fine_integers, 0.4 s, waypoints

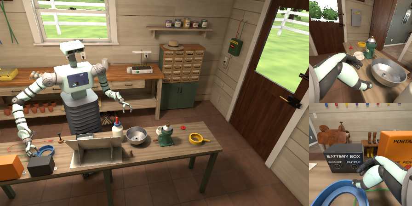R 381 -501 78, 46 54 -71, 74 -68 -3, 22, tips 13 22 104, 17 56 105, 3 57 105. L 418 322 203, 67 -34 -66, -46 -89 0, 50, tips 13 -8 105, 18 -70 105, 4 -71 106. Base. Camera 1733 -390 1274, -66 53 -54, 60 80 5
38063,-50088,7779,-24141,-10406,-9781,2172,1276,2208,10429,1741,5619,10510,321,5660,10509,41826,32170,20294,26226,-6371,11912,4978,1290,-805,10466,1811,-7022,10537,352,-7064,10565,0,0,0

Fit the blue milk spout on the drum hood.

39067,-48918,2789,-24088,-10384,-9785,2189,1285,2353,10428,1740,5523,10509,321,5521,10513,41820,32173,20288,26217,-6362,11910,5001,1300,-786,10467,1810,-7035,10538,353,-7076,10568,0,-3,0
